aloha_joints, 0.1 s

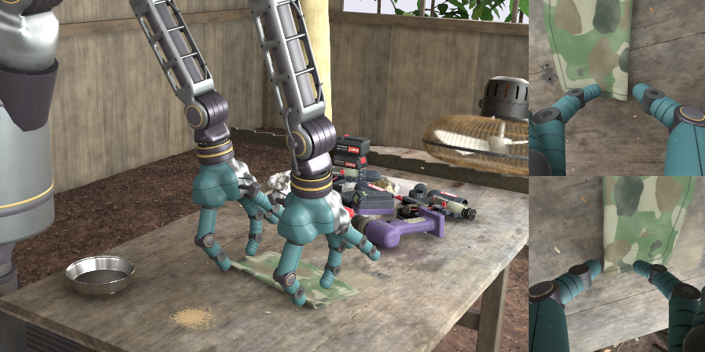R joints 77 49 -3 94 26 20 -91, 225 -812 40, 17 4 -98, 96 -22 16, 56, tips 0 -44 232, 37 164 206, 0 41 234, -37 164 207. L joints -70 94 0 74 -28 21 83, 281 -575 39, 11 -18 -98, -97 21 -15, 56, tips 0 43 232, 37 -164 207, 0 -41 234, -37 -164 207. Torso joints 135. Camera -1033 -1492 718, 80 52 -29, 55 -84 2
[-1.214, 1.639, 0.004, 1.297, -0.493, 0.362, 1.448, 0.28, 0.000, 0.043, 0.232, 0.037, -0.164, 0.207, 0.000, -0.041, 0.234, -0.037, -0.164, 0.207, 1.341, 0.849, -0.051, 1.634, 0.453, 0.349, -1.581, 0.28, 0.000, -0.044, 0.232, 0.037, 0.164, 0.206, 0.000, 0.041, 0.234, -0.037, 0.164, 0.207, 0.135]

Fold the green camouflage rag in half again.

[-1.239, 1.628, -0.003, 1.324, -0.485, 0.348, 1.466, 0.28, 0.000, 0.043, 0.232, 0.037, -0.163, 0.208, 0.000, -0.041, 0.234, -0.037, -0.164, 0.206, 1.370, 0.837, -0.037, 1.655, 0.450, 0.343, -1.600, 0.28, 0.000, -0.044, 0.232, 0.037, 0.164, 0.207, 0.000, 0.041, 0.235, -0.037, 0.164, 0.207, 0.135]
